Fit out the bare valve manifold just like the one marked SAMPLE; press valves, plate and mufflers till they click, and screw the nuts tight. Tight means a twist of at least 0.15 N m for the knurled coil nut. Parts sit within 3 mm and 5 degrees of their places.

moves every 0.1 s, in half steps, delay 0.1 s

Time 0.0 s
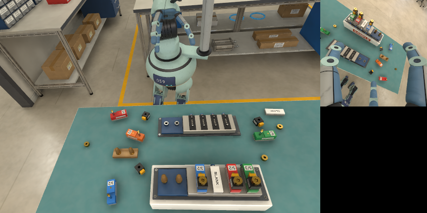C549 R501585392502573432400500498142t500418647i571541647m429541647e491532521

hold
R500506500
R500518500e500516500
R501532502e497532499
R502544504e497542499
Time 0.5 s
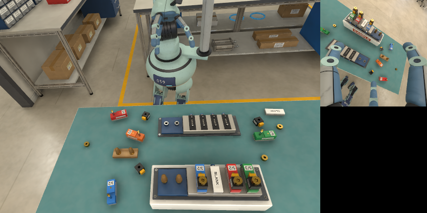C549 R501590392502574432400501498142t500418647i571541647m429541647e491535521

R501548502500500500500e499540498
R499546498e499540498
R499538498e498540501
R500534500e498540501
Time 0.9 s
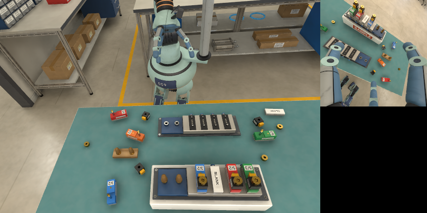C549 R501599392502574433400501498142t500418647i571541647m429541647e490544520

R500540500e498540501
R499540498e498538501
R499540498e498538501
R500540500e498540501
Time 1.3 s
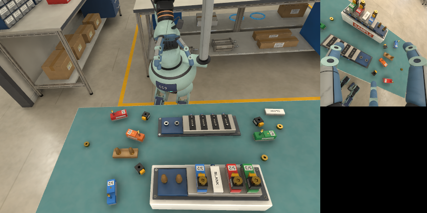C549 R501607392502574432400501498142t500418647i571541647m429541647e490550520

R500540500e496540500
R500534500e496540500
R500522500e495536503
hold
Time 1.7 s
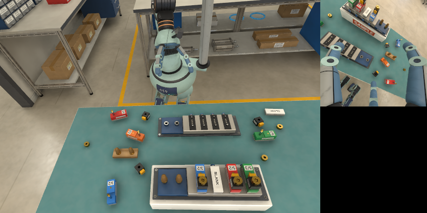C549 R501615392502574432400501498142t500418647i571541647m429541647e489559520

hold
hold
hold
hold
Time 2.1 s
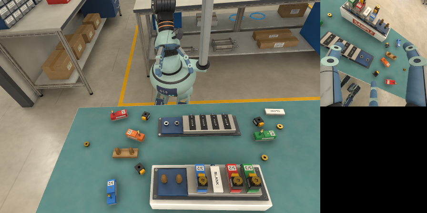C549 R501615392502574432400501498142t500418647i571541647m429541647e489561520

B501501502
B505506512
B513514527
B520522542
R502502495500500500500 B525529554
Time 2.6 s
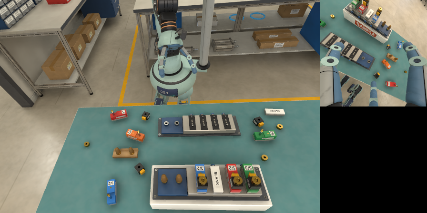C549 R509615388505573432400501493142t500418647i571541647m429541647e490561514

B526532559
B526531559
B523527552
B518520540
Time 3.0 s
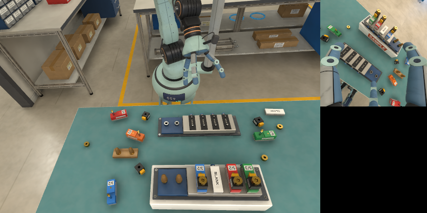C549 R533615378516573434403501478142t500418647i571541647m429541647e494561501

B511513525
R499500503 B504505509
hold
hold
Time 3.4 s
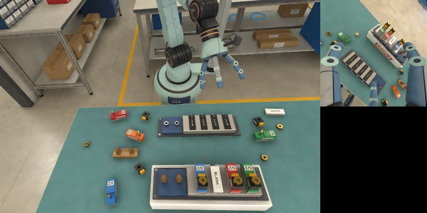C549 R546615374521574436405501469142t500418647i571541647m429541647e497561493

hold
hold
hold
hold
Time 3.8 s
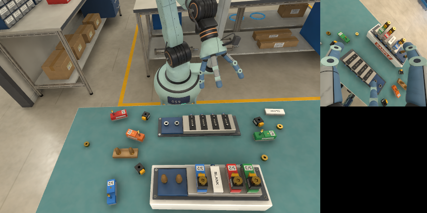C549 R545615374521573435405501470142t500418647i571541647m429541647e497561494

R505488502501498502500t500508500i493496500m507496500
R513478503505496504500t500512500i490494500m510494500
R532486506512494510500t500511500i490495500m510495500
R554500508518490513500t500508499i491495499m509495499
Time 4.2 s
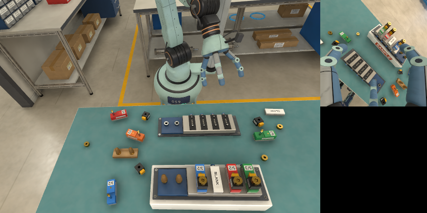C549 R549613375520577439406498467125t500429647i561535647m439535647e496561490

R565516509523484515500t500506500i491495500m509495500
R569528512528480515500t500505500i491494500m509494500
R569536512526478511500t500506500i490494500m510494500
R569542512522474509500t500507500i490494500m510494500
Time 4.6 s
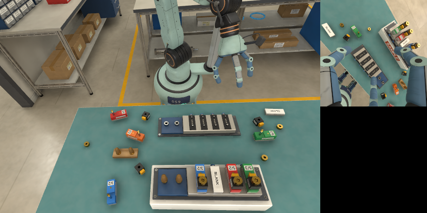C549 R563618378518589457411496454104t500437647i550529647m450529647e499559474

R567546513513472504500t500508500i490494500m510494500
R568548514506472503500t500508500i490494500m510494500
R566550515500470504500t500508500i490494500m510494500
R568552514497468504500t500508500i490494500m510494500
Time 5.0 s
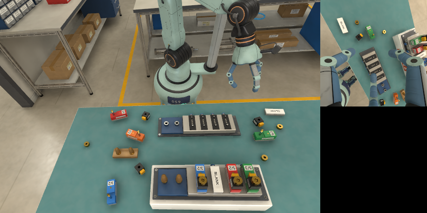C549 R576627381521592467421496438082t500445647i540523647m460523647e504558466

R566552515495468503500t500509500i495498500m505498500
R566552515495468503500t500511500i496498500m504498500
R565552513495468503500t500512500
R565554512495468503500t500503499i493496498m507496498
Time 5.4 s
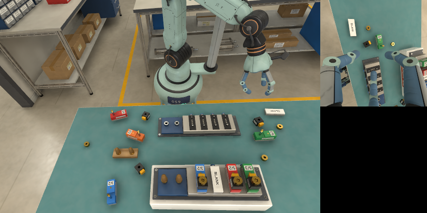C549 R591639384526592469439491421063t500457647i533519647m467519647e510559459

R563554513493470504500t500512496i481489493m519489493
R564554514494470505500t500505499i494496499m506496499
R564554514501472511500t500514497i489494496m511493496
R563554513506474517500t500497502i511506503m489506503
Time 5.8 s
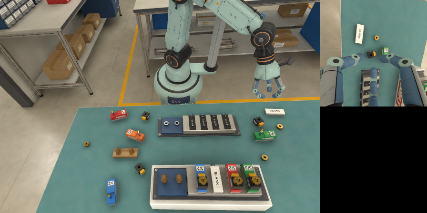C549 R605651387528592472459485410038t500467645i521512644m479512644e519560451

R556552509511476521500i510506503m490506503
R554552508516478528500
R551554507521480527500
R549556508523482527500
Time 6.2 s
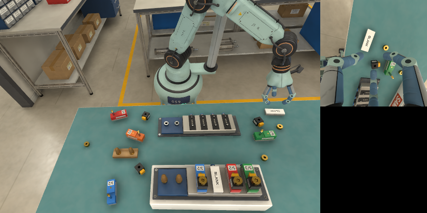C549 R618664390512599488480490403054t500464646i530518647m470517647e542569438

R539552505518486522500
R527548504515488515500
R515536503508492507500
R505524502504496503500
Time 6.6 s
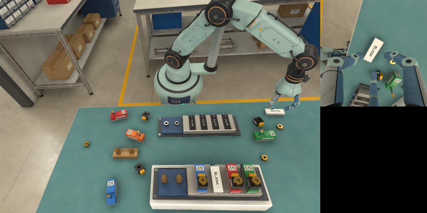C549 R624673391500600499489499401055t500464646i531518647m469518647e553577432

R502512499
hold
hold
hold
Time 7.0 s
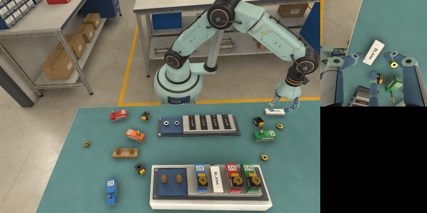C549 R625676391500600500490500401055t500464646i531518647m469518647e555579431

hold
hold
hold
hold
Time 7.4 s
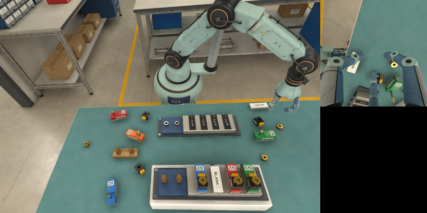C549 R625676391500600500490500401055t500464646i531518647m469518647e555579431

R497484504498500496500
R488468508497498495500
R461468525495494494500
R440484540495490496500
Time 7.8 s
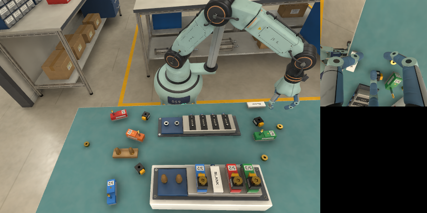C549 R621671393503600498492498400055t500464646i531518647m469518647e549574434

R443516538500490500500
R461546525505492506500
R483550511506494508500
R495536503503496505500
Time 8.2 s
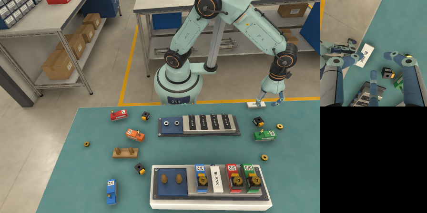C549 R612678399501600500498500400055t500464646i531518647m469518647e545571436

R498518501
hold
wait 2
R498500501
R493500504
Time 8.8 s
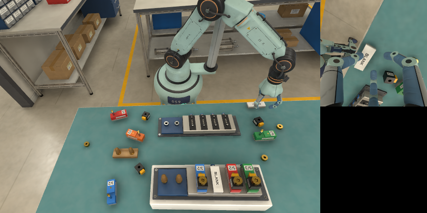C549 R612680400500600500499500400055t500464646i531518647m469518647e546572435

R492500506
R492500506
R492498506
R490498507
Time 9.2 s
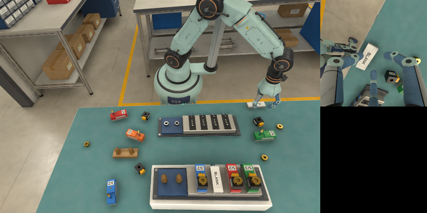C549 R610680401500600500499500400055t500464646i531518647m469518647e545571436

R490500507
R490500507
R492502506501500502500
R496504505
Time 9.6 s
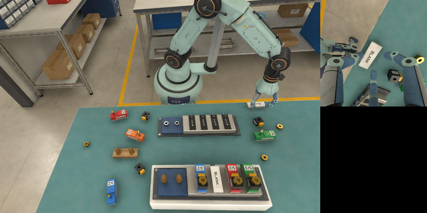C549 R608680402500600500499500400055t500464646i531518647m469518647e543570437

R498508501
R500512500
R500512500
R500512500
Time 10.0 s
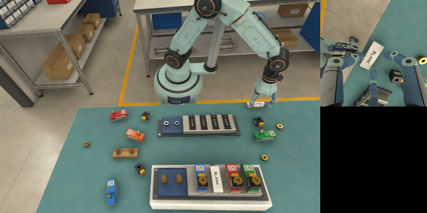C549 R608681403500600500499500400055t500464646i531518647m469518647e544570437

R500512500
R500512500
R500510500
R500510500
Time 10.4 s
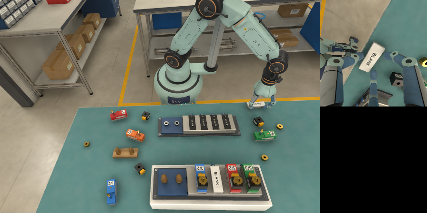C549 R608684403500600500499500400055t500464646i531518647m469518647e545571436

R500512500
R500512500
R500512500
R500512500
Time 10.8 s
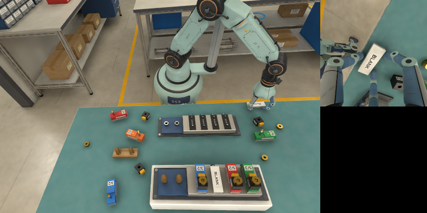C549 R608686403500600500499500400055t500464646i531518647m469517647e546572435

R500500500
hold
R500500500
hold
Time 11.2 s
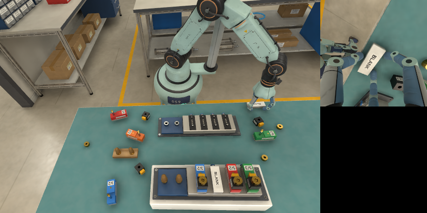C549 R608686403500600500499500400056t500464646i531518647m469518647e546572435

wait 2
Rt500504500i495497500m505497500
R500498500
Rt500504500
R500498500t500504500i495497500m505497500
